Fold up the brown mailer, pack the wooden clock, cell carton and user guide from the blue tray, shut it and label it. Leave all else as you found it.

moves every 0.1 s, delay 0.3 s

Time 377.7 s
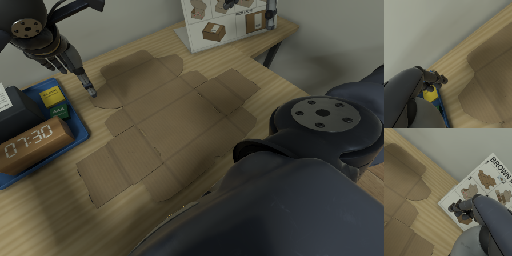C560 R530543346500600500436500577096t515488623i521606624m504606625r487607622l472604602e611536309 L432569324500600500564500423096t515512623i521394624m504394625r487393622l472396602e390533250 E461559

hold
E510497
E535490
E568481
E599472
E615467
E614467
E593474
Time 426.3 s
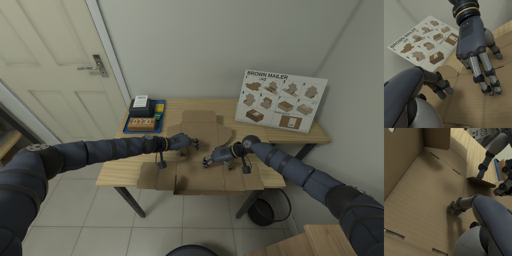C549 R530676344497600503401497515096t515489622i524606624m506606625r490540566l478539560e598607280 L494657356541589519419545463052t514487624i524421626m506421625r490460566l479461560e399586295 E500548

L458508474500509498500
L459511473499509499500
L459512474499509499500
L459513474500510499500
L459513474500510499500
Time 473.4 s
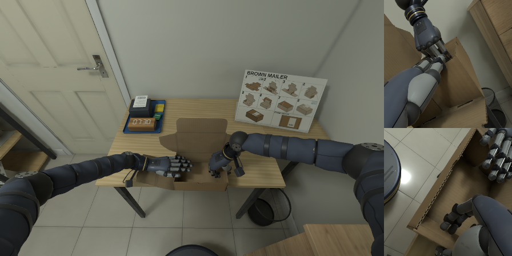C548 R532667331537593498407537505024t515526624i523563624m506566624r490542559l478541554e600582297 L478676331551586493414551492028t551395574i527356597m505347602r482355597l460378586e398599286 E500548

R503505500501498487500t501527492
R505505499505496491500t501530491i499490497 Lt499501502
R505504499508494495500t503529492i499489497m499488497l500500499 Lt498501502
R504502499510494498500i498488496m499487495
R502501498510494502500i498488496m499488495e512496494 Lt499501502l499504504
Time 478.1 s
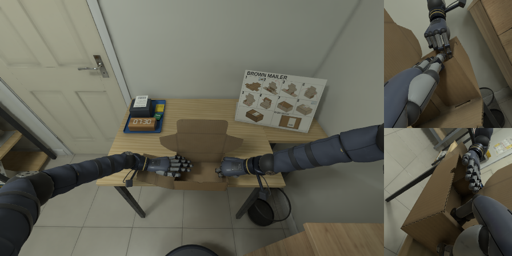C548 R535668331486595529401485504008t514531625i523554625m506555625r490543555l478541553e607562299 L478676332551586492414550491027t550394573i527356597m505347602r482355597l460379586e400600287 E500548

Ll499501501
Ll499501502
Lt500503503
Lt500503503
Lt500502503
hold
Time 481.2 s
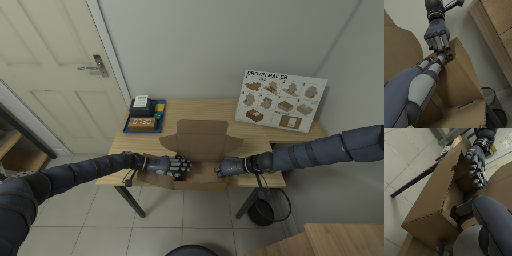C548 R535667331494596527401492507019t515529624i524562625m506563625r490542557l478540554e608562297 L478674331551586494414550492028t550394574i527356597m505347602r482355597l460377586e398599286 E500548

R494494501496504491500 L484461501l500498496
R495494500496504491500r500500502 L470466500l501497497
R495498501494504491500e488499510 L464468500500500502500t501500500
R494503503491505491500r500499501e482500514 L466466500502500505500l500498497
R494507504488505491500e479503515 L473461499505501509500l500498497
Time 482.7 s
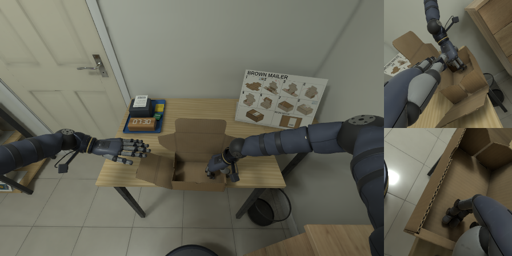C549 R531673331530595498406529518051t514511624i524577624m506578625r490540566l479539559e595569304 L433643331541591503409541495030t555396574i527356597m505347602r482355597l460379587e371570269 E500548

Rt502509501i500507502
Rt502511501m500504501
Rt502511500i500508501
Rt502511500i500509501
Rt502511500i500510501 L500502505
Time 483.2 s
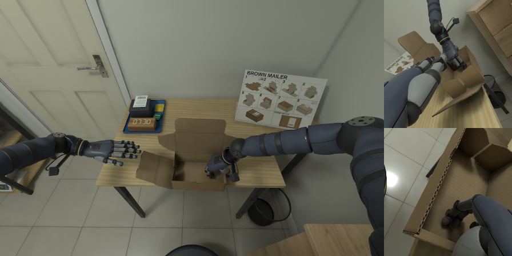C548 R530673332528596498406528518052t514510624i524575625m506578625r490540566l479539559e595570305 L427645331544590503410544496030t555396574i527356597m505347602r482355597l461379587e370572269 E500548

Rm500504500 L500502506
Ri500511501
Ri500512501
Rt501508501
Rt501508501i500513501m500502501 L500502503l500499499
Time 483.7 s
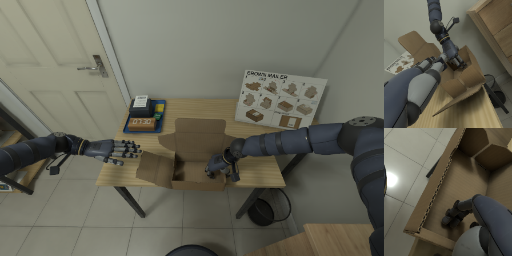C548 R531673332528596498406528518049t515514624i524576625m506580625r490540566l479539559e595570305 L427645332544590503410544496030t555396574i527356597m505347602r482355597l461379587e371572269 E500548

Lt505502501i500502502
Ri499514501 Lt520521513i499511511m500507507r500511510l500503502
Ri499514500m500501501 Lt520551532i498519518m501520516r502552523l503526516
Lt496578545i498527521m501536520r506593502l512566510
Ri500515500m500500501 Lt452590538i498526517m501535516r507588461l517576479
Lt446567520i499519510m501524508r505550446l512552458
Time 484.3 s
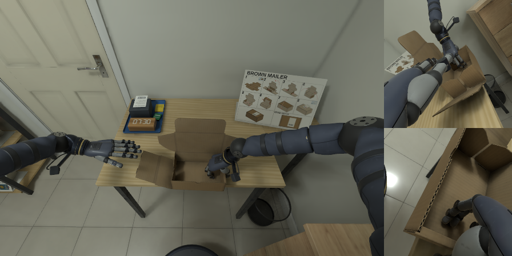C548 R531673332527596498406527518049t515515625i524577626m506581625r490540566l479539559e595570305 L427645332544590503410544496040t573416587i526366607m505355610r483372611l461386593e371572269 E500548

Ri500516500 Lt457540503i499509504m501512502r502512464l508517464
Rm501499501 Lt481517497l504501485
Lt491502499i500502501m500503500l501500495
Rt502507500i500517500 L495512504499501499500t496490501i500509502m500510500
Ri500517499m500499500 L489529506500501497500t498486501i500512501m500512500
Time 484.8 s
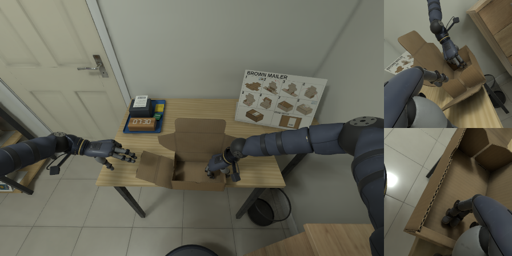C548 R531673332528596498406527518049t515515625i524577625m506581625r490540566l479539559e595570305 L427645332544590503410544496096t519510624i524394624m507393625r490460567l478461562e371572269 E500548

Ri500518499 L487540507500501496500t499489500i500513500m500511500
L488543508499501495500t500498500i500508500m500505500
L501537506500501496500t500498500i500504500m500505500
Ri500518500 L519528504500500498500m500505500
Rt502505499 L530514502500500499500t500489500i500504500r500500499l501500499
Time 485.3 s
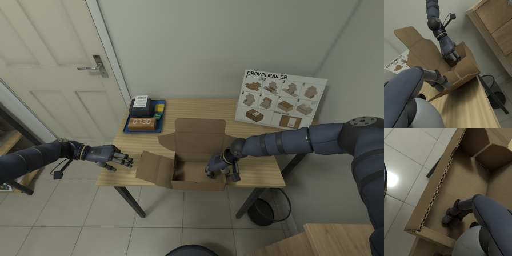C548 R531673332528596498406528518048t515516625i524578625m507579625r490540566l479539559e595570305 L423659333549587502413549497074t515497625i524409625m506406626r490460566l478461560e377582275 E500548

Ri500519500 L532499502500500498500t500499500i500500499r500501500l501500500
L529487502500500496500t500489500i500506500m500507499r500500499l500500499
L527478502500500495500t500505500i500498500m500500499r500500501l500500501
Rt501503501i500521500 L528476502500500495500m500498500
Rt500502501m499502501 L529478502500501494500t500507499
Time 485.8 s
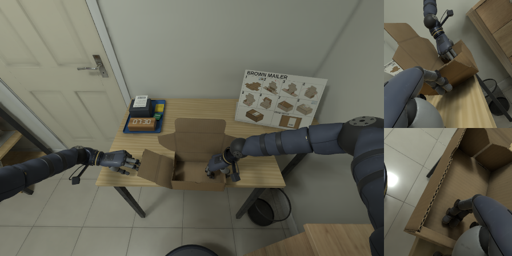C548 R531673332528596498406528518046t516517624i524577625m507578625r490540566l479539559e595570304 L435664333552585502415552498065t515492625i524412625m506411626r490460566l479461559e381587277 E500548

L531482502499501494500e501495504
Ri500522500 L533484502499501496500
L535487502500501498500
L536490502500502499500
Rm500503501 L537493502
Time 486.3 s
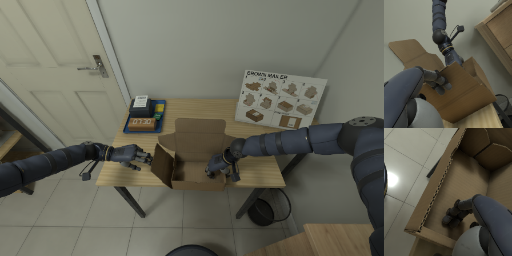C548 R531673332528596497406528518048t515514624i523577625m506578625r490540566l479539559e595570305 L453651333560580501420560499070t515496624i524411625m506411625r490460567l479461560e380584277 E500548

Ri500523500 L538497502
L537504502
Ri501523499m500503500 L535512502
Ri501524499 L530519502
L523523504i500497500
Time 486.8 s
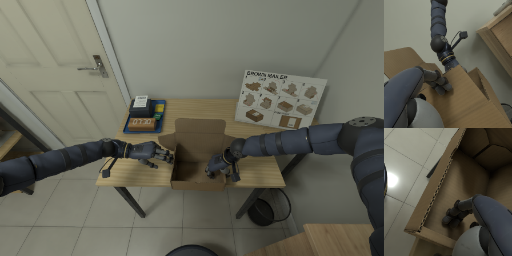C548 R531673332527596498406527518048t515514624i523577625m506579626r490540566l479539559e595570305 L473647333561579501421561500069t515496624i524412626m506411625r490460567l479461560e384586282 E500548

Ri501525499m501503500 L514519504
Li500499500
Ri501526498m501502500 L500504503500500500500
Li500501500
Rt501503501i501527498
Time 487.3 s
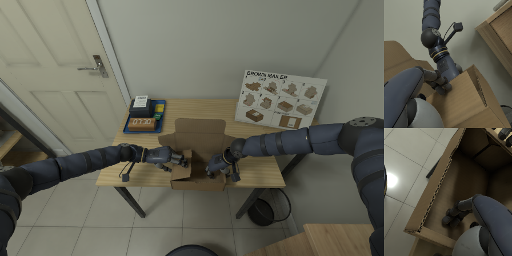C548 R531673332527596498405527518049t515515624i523577625m506580625r490540566l479539559e595570304 L483655332561579500421561500071t515496624i524410626m507411625r490460567l479461560e391592286 E500548

Ri501527498m500500501 L501502503e501504499
Le501511493
Ri501527498 Le502517488
Rt501505500m499499501 Le503519486
Ri501528498 Lt500499501e504520486
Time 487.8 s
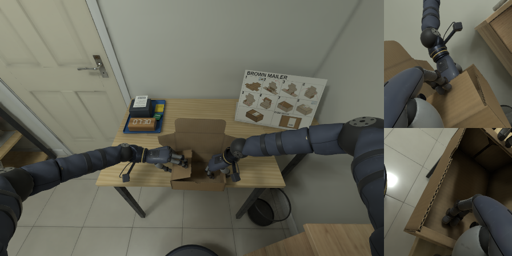C548 R531673332527596498406527518051t515513625i524577625m507581625r490540566l479539559e595570304 L483655333561579501421561501071t515496624i523411626m506411625r490460567l479461560e392594284 E500548

Rt501506500m499499501 Le506520486
Le507520486
Lt500498500e509520486
Lt500495500i500503500m500504500r500500499l500500499e511521486
Rt501504499i501529497 Lt500493500r500500497l500500498e513520486
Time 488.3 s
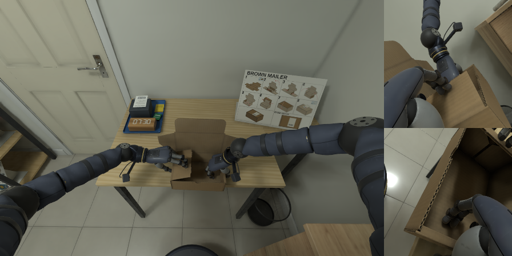C548 R531673332527596498406527518049t515514625i524578625m506580626r490540566l479539559e595570304 L483655332561579501421561501071t515497625i523411626m506410625r490460567l479461560e394604276 E500548

Li500503500l501500497e515520487
L501502504t500493500i500503500m500504500r500500497e517520487
Rm501500500 L501502504t500493500m500504500l501499498e519521487
Ri501530497 Lt500493500i500502500m500504500r500499498l500499498e521520488
Rt501502501 Lt500493500i500502500m500504500r500500497l500500498e519516490
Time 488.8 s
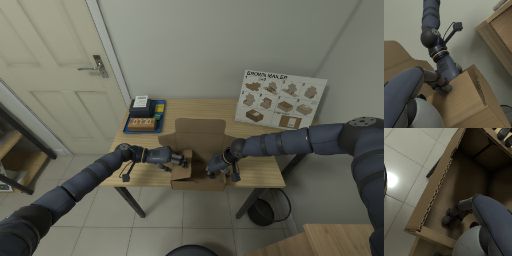C548 R531673332528596498406527518047t515516624i524577625m506579625r490540566l479539559e596570304 L483655332561579501421561501067t515495625i523414626m506412625r490460564l479461558e399613270 E500548

Rt501501501 Lt500494500i500501500r500500497l500500498
Ri501531497 Lt500496500m500502500r500499498l500499498
Rm500501500 Lt500497500i500499500r500499500l500499500
Lt500498500m500501500l500500501
Rt500503500 Lt500498500r500500502l500501502
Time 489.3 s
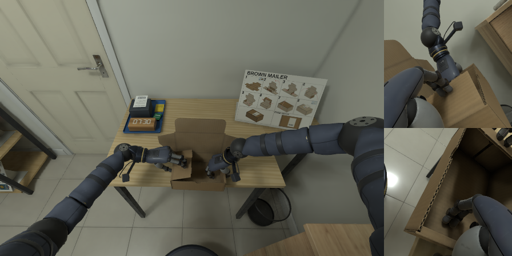C548 R531673332528596498406528518049t515514624i524578625m507579625r490540566l479539559e595570305 L483655333561579501421561500064t515494625i523416626m507415625r490459560l479459554e407621264 E500548

L504503503499501504500t500492500i500502500m500503500
L508506503499501512500t500492500r500500502
L509508503500501517500t500491500i500503500m500503500l501500501
L508510503500500519500t500492500
Rm499501501 L507511503500500519500
L505511503500500519500
L504511503499500519500e504494514
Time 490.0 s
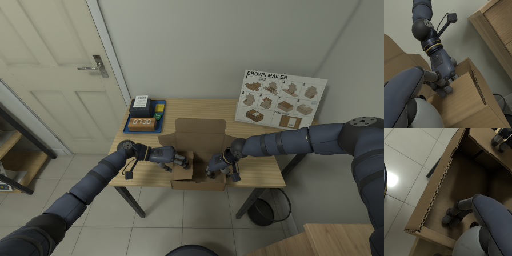C548 R531673332528596498406528518049t515514624i523578625m507579625r490540566l479539559e596570305 L484657333545589500411545501060t515493624i523418626m507417625r490459563l479460556e405618269 E500548

Rm500501500 L504511503499500519500
L503511503500501519500t500491500i500504500m500505500
Rt501503500 L502511503500501519500t500489499m500505499
Rm500502500 L501510502500500520500t500493500
L500510502499500520500t500493500i500502500
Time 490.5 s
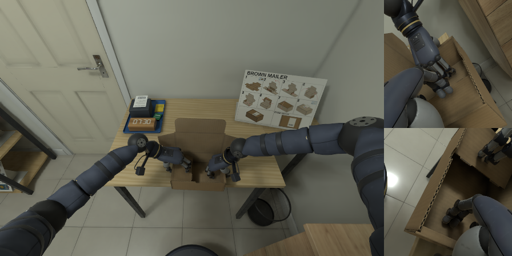C548 R531673332528596498406528518049t515514624i523578625m506579625r490540566l479539559e595570305 L485661333515599500401515500057t515490624i523419626m507418625r490459563l479460557e406615275 E500548

Rt501502501i501531497 L500510502499501519500t500492500i500504500m500505500
L500509502500501519500t501492499i500504499
L499506503500500515500t501492499i500504499m500505500
Rt502503500i502531496 Lt501490499i500504500m500505500
Rm500500501 Lt501490499i500504500r500500499
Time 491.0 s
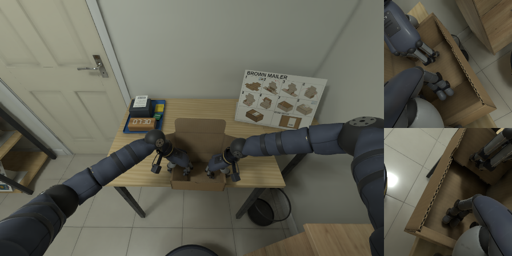C548 R531673332528596498406528518049t515515624i523578625m506580625r490540566l479539559e595570305 L483665333479598500402479500046t515484625i523424626m506423624r490459563l479460557e412611284 E500548

Lt501488498m499506499l500500499
Rt501503500 Lt501487498i500505499m499507499
Ri501530497 Lt501486498i500505499m500507499
Ri501529498 Lt501486498m500506499r499500499l500499499
Ri501528498 Lt500485497i499503499r499499498l500499498
